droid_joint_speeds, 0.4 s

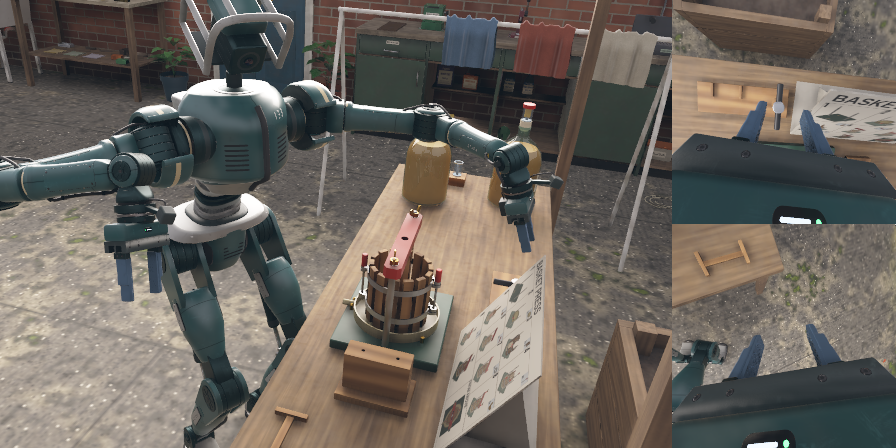R joints 123 95 -107 131 -103 93 9, 363 -417 321, 35 -19 -92, 37 -87 32, 60. L joints 89 46 -87 63 -106 77 42, 638 404 263, 32 16 -93, 41 -91 -1, 48. Torso joints 351. Base. Camera 1204 -752 913, -64 61 -46, 67 74 5

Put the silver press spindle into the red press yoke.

[0.00, 0.00, 0.00, 0.00, 0.00, 0.00, 0.00, 0.45, -0.27, 0.00, -0.04, -0.01, -0.08, -0.29, 0.07, 0.57, 0.000, 0.000, 0.000, 0.000]
